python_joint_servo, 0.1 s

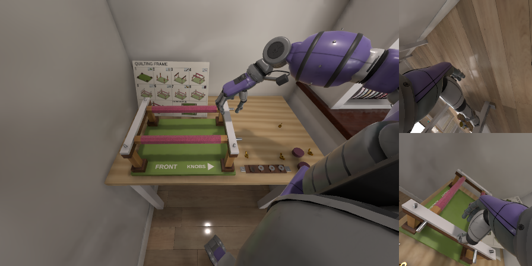R joints 115 101 -95 110 116 -59 -51, 372 -400 985, 0 0 -100, 64 77 0, 41, tips 15 19 124, 24 74 125, 6 75 125, -10 42 59. L joints 15 27 -95 33 96 -33 76, -196 247 483, -65 -65 -40, 31 -70 64, 96, tips 15 12 123, 21 -106 124, 4 -106 125, -13 -107 122. Torso joints 444. Base. Head -40 50. Camera 140 -50 1323, 49 -42 -76, -64 -76 0
right.servo_j([1.999, 1.767, -1.662, 1.913, 2.031, -1.029, -0.887])
right.gripper.move(0.041)
right.move_thumb(0.015, 0.019, 0.124)
right.move_index(0.024, 0.074, 0.125)
right.move_middle(0.006, 0.075, 0.125)
right.move_ring(-0.010, 0.042, 0.059)
left.servo_j([0.267, 0.469, -1.664, 0.582, 1.670, -0.570, 1.321])
left.gripper.move(0.096)
left.move_thumb(0.015, 0.012, 0.123)
left.move_index(0.021, -0.106, 0.124)
left.move_middle(0.004, -0.106, 0.125)
left.move_ring(-0.013, -0.107, 0.122)
torso.move(0.444)
base.move(0.000, 0.000, 0.000)
head.move(-0.700, 0.868)

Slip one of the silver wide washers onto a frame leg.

right.servo_j([2.000, 1.766, -1.655, 1.912, 2.033, -1.038, -0.882])
right.gripper.move(0.045)
right.move_thumb(0.015, 0.016, 0.124)
right.move_index(0.024, 0.077, 0.125)
right.move_middle(0.006, 0.077, 0.125)
right.move_ring(-0.010, 0.041, 0.065)
